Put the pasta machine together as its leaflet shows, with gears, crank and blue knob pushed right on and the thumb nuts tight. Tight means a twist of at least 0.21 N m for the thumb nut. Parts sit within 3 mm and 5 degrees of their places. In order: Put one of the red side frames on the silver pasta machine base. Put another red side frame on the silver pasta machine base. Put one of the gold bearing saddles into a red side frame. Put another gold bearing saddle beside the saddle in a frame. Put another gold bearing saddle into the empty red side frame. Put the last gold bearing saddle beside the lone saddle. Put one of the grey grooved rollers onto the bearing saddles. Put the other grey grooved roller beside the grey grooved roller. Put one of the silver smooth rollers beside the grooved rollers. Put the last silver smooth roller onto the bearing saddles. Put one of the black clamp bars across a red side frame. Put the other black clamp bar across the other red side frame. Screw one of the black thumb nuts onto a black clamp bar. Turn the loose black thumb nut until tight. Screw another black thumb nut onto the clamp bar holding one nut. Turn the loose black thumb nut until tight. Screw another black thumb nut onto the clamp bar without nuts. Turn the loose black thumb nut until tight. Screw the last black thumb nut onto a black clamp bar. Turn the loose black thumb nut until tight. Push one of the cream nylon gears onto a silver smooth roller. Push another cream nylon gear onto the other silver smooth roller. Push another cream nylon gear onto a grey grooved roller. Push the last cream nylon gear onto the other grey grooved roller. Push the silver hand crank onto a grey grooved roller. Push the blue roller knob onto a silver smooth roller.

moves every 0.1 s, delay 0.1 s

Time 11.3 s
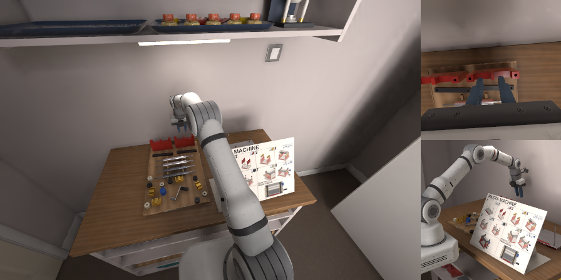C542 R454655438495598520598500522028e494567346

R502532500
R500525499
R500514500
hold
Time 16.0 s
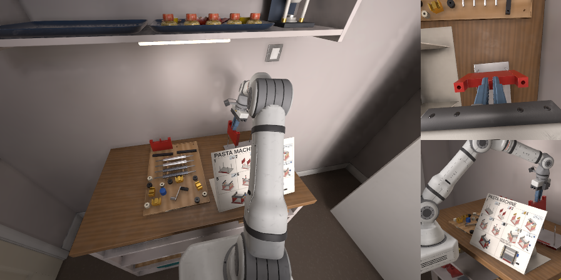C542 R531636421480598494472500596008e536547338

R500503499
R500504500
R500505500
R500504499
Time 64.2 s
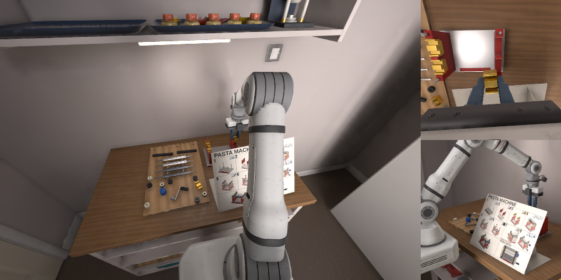C542 R535646413499600499597501525025e531541331

R506528503501503499500
R501524501
R500515500
R500506499500500500500
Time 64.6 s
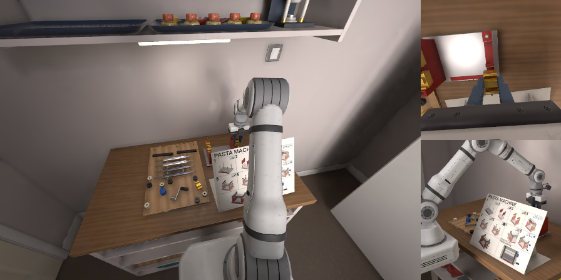C542 R538657415500600500598500521025e533546337

R500500499
hold
hold
R500501500
R500503500
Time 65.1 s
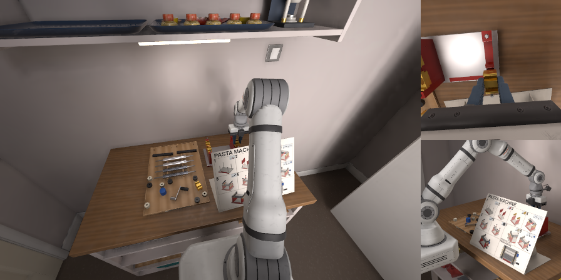C542 R538658415500600500598500521025e534547338

R500505500
R500505499
R500505499
R500505500
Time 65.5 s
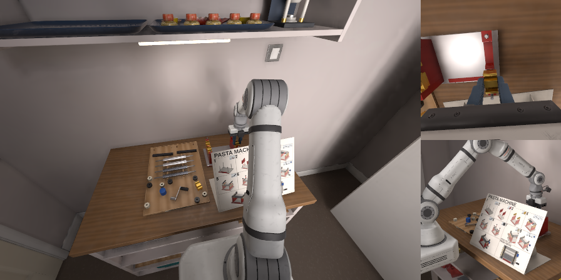C542 R538660415500600500598500521025e534548339

R500505500
R500505500
R500505499
R500505500
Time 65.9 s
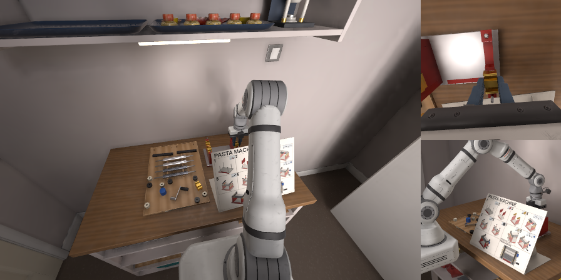C542 R538662415500600500598500521025e534549340

R500504500
R500504500
hold
hold
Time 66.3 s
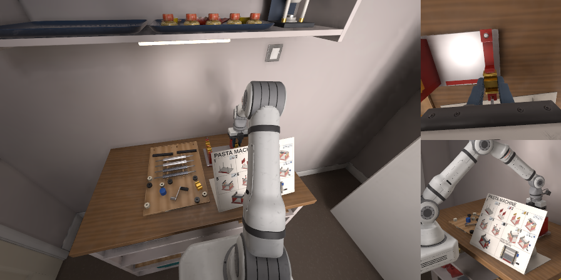C542 R538664415500600500598500521025e534549340

R500499500
hold
R500500500499501500510
R500500500499501500508
R500500500500500500500
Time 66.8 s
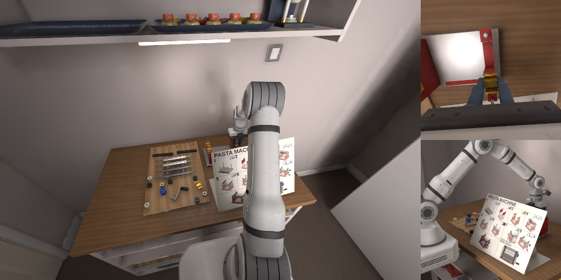C542 R538665415500600499598500520025e534550341

hold
hold
hold
hold
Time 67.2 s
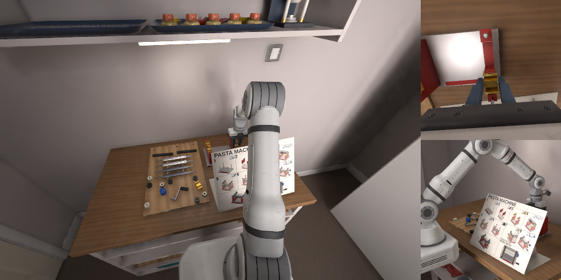C542 R538665415500600499598500521032e534550341

hold
R500497500
R500487500
R499476500
R497468499
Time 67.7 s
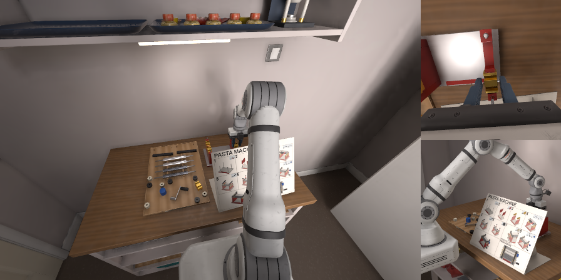C542 R538661415500600499598500521033e533548339

R493466497499499500505
R480470494497498500500
R465476489496497500500
R454485482494496500500
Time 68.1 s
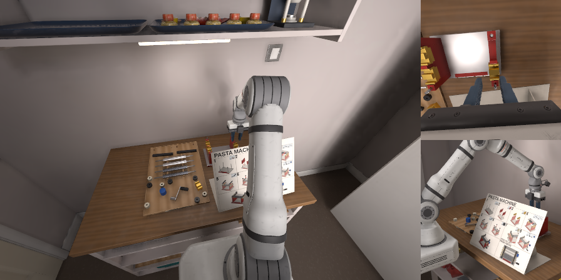C542 R534650414500600498598500522033e531544335

R451491476493495500500
R452498470492494499500
R453502466492494499500
R456505463492494498500
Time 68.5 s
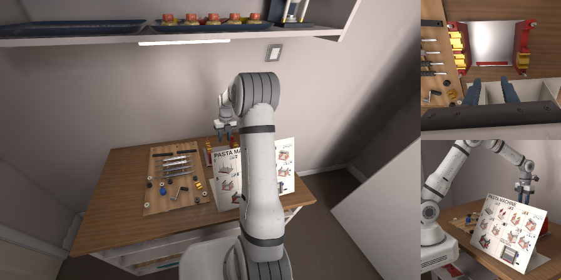C542 R515646405502599489596502528038e523541331

R459508461492493498500
R463511459492493498500
R465514457492493497500
R469517455492493496500
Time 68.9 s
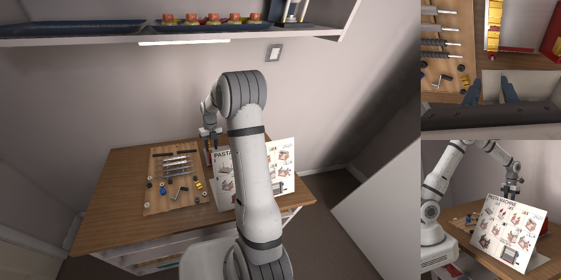C542 R499649389506598479593502537038e514539327

R473520454492494496500
R478524455493494497500
R482529456494494497500
R487535462495495497500
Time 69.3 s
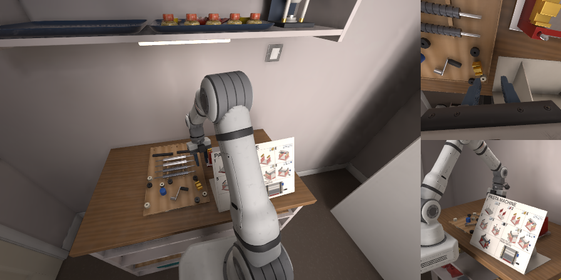C542 R487657370514594470589501545038e506539325

R491538469495496497500
R496533481497497498500
R499524491498498499500
R500513497
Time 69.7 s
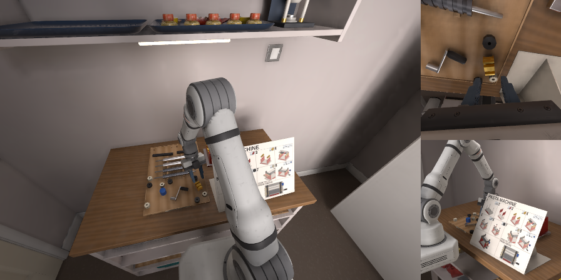C542 R483671357520591465586500551038e498544327

hold
hold
hold
R500509500
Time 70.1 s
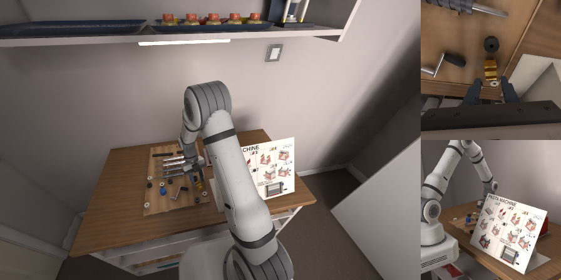C542 R483675357521591464586501551038e497546329

R500519500
R500523500500501499500
R500518501
R501511500501500500500
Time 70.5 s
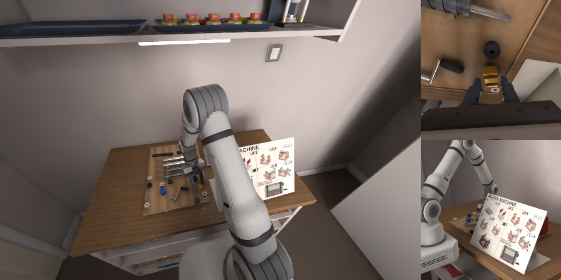C542 R483681357521591464586500551038e495549332

hold
hold
hold
R499500500500500500462
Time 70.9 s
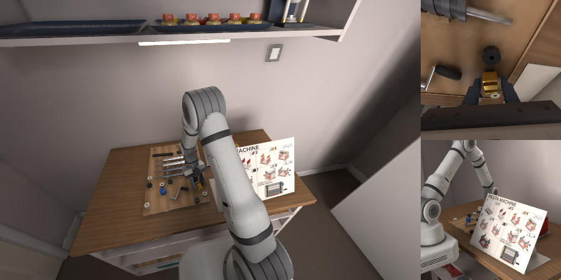C542 R484683357521591465586500551038e495551334

hold
hold
hold
hold
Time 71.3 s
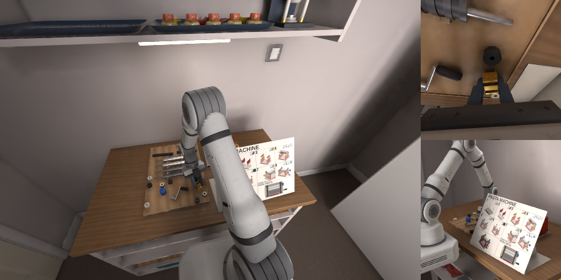C542 R483683357521591465586500551025e495551334

hold
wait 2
R500484503502506499500
R500468507505514498500
R502456516508525497500
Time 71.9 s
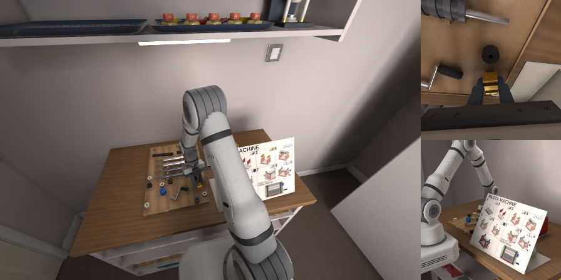C542 R483680357520592466589498546025e495550332

R504455524510533497500
R506459532512539496500
R508464534512541496500
R510470534511542497500
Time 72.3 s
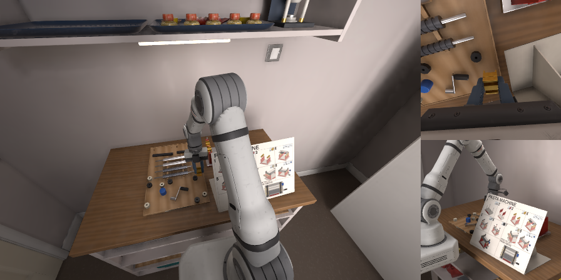C542 R485663368510596473599490499025e504540325

R511474534510542498500
R514477534510542498500
R515479533509543499500
R516481532509543500500
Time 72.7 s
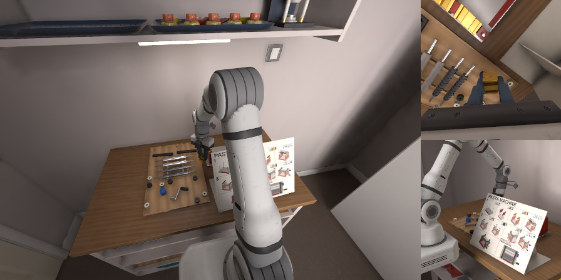C542 R491651384498599486577492436025e513536322

R517484531508543501500
R519485532508543502500
R521486531507543503500
R522488531507543503500
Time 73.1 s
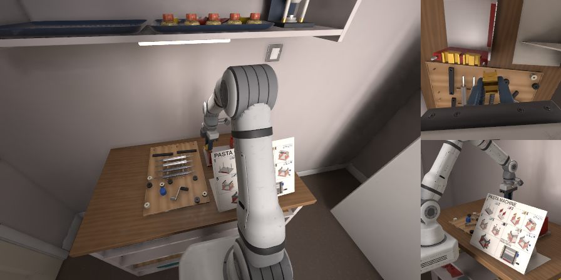C542 R497646395492600498533501406025e517535322

R523489530506543504500
R525491530506543506500
R528492530506543507500
R531494530506543507500
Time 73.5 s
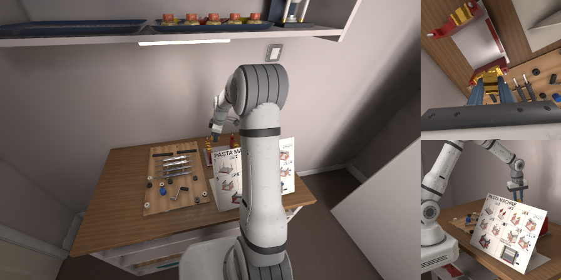C542 R507642408488599513473509404025e522534322

R533496530506542508500
R537500529507542509500
R541504529507541510500
R542511525506539510500
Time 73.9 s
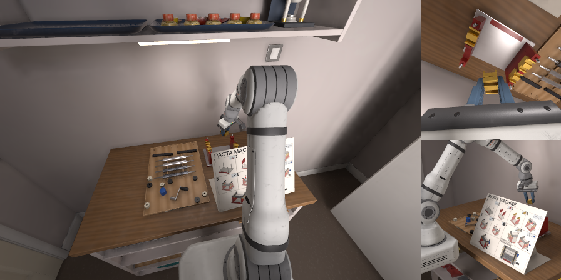C542 R521641420489595528423509437025e528535324

R540520521505534510500
R529529513505525507500
R516533506503516505500
R504530501502508502500
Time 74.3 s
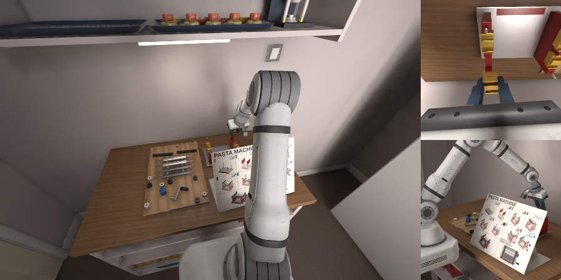C542 R534651427491592539403501475025e534540330

R501525500
R500514499
hold
hold
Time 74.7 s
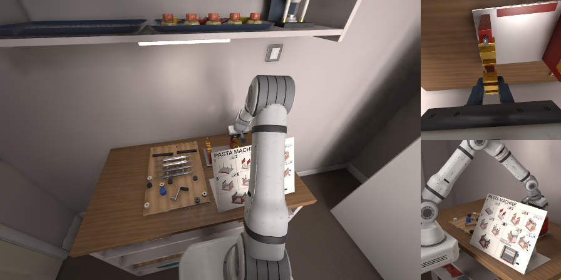C542 R535659427492591540402500480025e535544334

hold
R500500500
R500502501499499500500
R499504501
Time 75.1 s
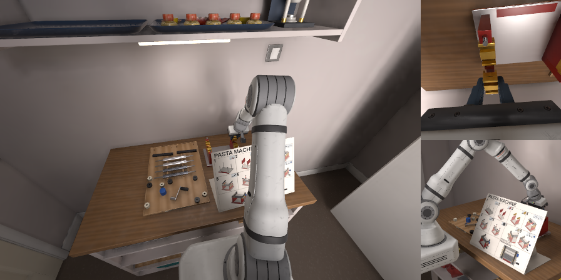C542 R535659428492592539402500479025e535544335

R500505500
R500506499
R500505499
R500505500
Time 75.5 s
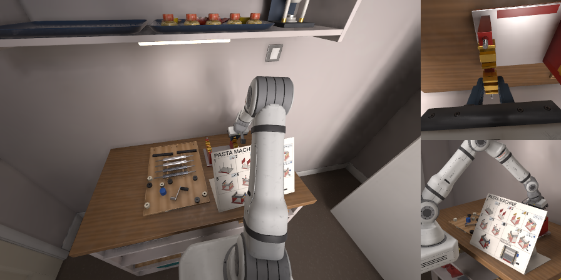C542 R535662428492592539402500479025e535545336

R500505500
R500505500
R500505500
R500505500
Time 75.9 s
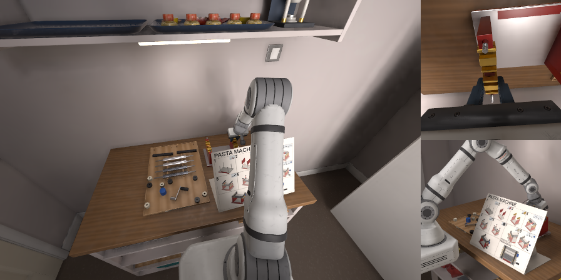C542 R535664428492592539402500479025e535546337

R500505500
R500505499
R500503500
hold
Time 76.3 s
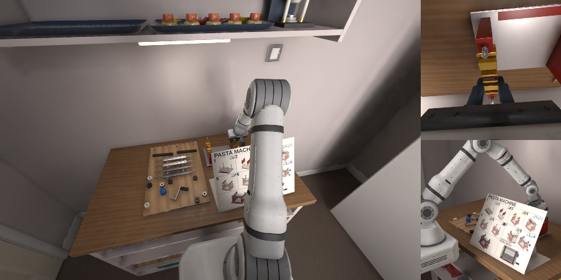C542 R535666428492592539402500479025e535547338

hold
R500501500500500500510
R500501500500500500508
hold
hold
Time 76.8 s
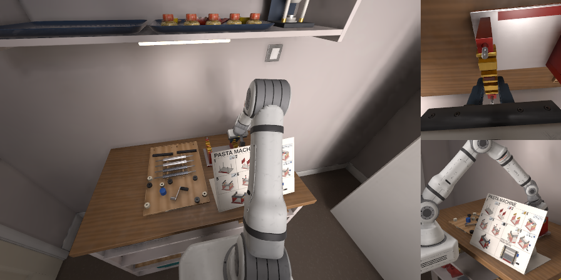C542 R535666428492592539402500479026e535547338

hold
hold
R500493498
R501483496
R501471495
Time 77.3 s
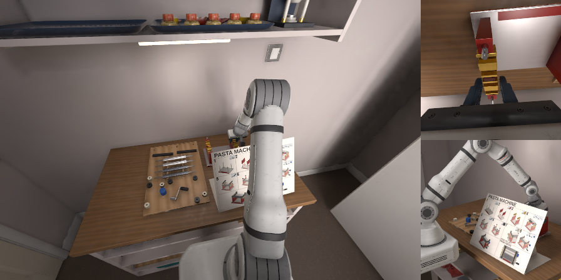C542 R535666427492592539402500479033e535547338

R500463496499499500500
R494463496499497499500
R483469492498493498500
R468479486498488497500
